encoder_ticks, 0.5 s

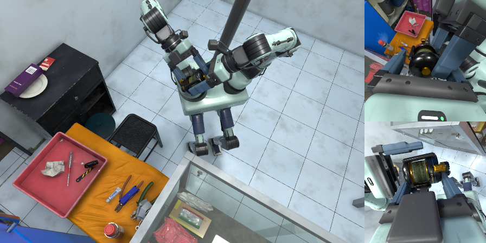R joints -11 -50 1 103 8 75 24, 134 -215 504, 63 48 -61, -13 -71 -69, 80. L joints -51 20 22 61 1 78 123, 161 -218 510, -16 -69 -71, -86 44 -24, 94. Torso joints 153. Camera 632 -415 1158, -45 15 -88, 24 97 4
1925,1477,2063,3216,2143,2904,2322,80,1466,2281,2293,2744,2064,2931,3444,94,153

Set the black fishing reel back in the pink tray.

1922,1475,2050,3216,2144,2900,2320,71,1469,2265,2293,2633,2069,3058,3447,94,153
